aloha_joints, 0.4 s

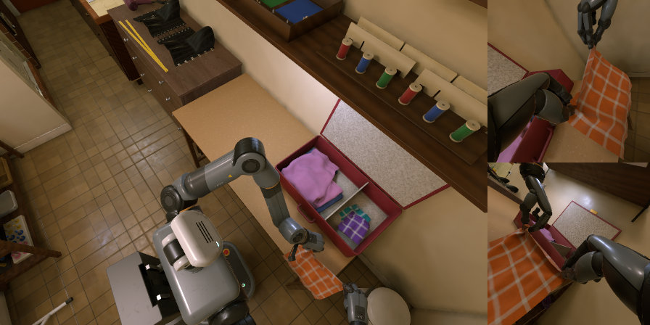R joints -25 77 -2 104 -23 35 81, 484 -339 167, 37 37 -85, 60 61 52, 0, tips 17 41 124, 24 51 125, 6 47 124, -14 43 56. L joints 128 20 -132 114 27 -26 136, 459 -149 152, 2 -4 -100, -81 58 -4, 0, tips 18 -44 121, 24 -58 126, 6 -51 123, -14 -43 56. Torso joints 659. Base. Camera 132 -132 1218, 24 40 -88, 86 -51 0
[2.234, 0.345, -2.298, 1.993, 0.476, -0.455, 2.370, 0.00, 0.018, -0.044, 0.121, 0.024, -0.058, 0.126, 0.006, -0.051, 0.123, -0.014, -0.043, 0.056, -0.439, 1.347, -0.034, 1.811, -0.402, 0.614, 1.407, 0.00, 0.017, 0.041, 0.124, 0.024, 0.051, 0.125, 0.006, 0.047, 0.124, -0.014, 0.043, 0.056, 0.659, 0.000, 0.000, 0.000]

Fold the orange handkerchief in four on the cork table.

[2.202, 0.339, -2.328, 1.900, 0.497, -0.369, 2.308, 0.00, 0.022, -0.069, 0.108, 0.022, -0.036, 0.116, 0.006, -0.038, 0.115, -0.013, -0.042, 0.057, -0.225, 1.415, -0.224, 1.737, -0.415, 0.588, 1.481, 0.00, 0.022, 0.078, 0.105, 0.022, 0.030, 0.115, 0.006, 0.032, 0.114, -0.014, 0.043, 0.056, 0.659, 0.000, 0.000, 0.000]
